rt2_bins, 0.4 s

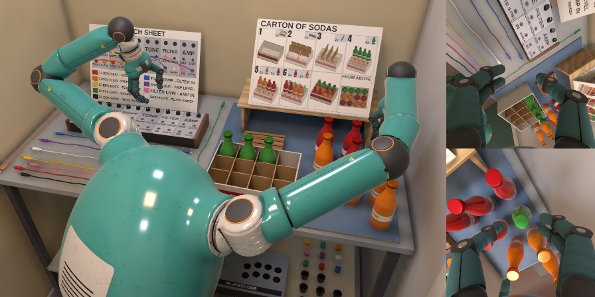R 680 -279 207, 25 1 -97, 1 -100 0, 58, tips 0 -38 145, 12 38 146, -12 37 147. L 292 352 278, 28 -2 -96, 96 -4 28, 49, tips 0 34 145, 12 -32 147, -12 -33 146. Base. Camera -357 -602 955, 55 54 -63, 69 -72 -2

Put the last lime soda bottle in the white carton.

0 130 126 122 128 127 126 141 128 129 128 128 127 128 128 126 128 128 128 128 128 128 128 155 128 128 128 128 128 128 128 128 128 128 128 128
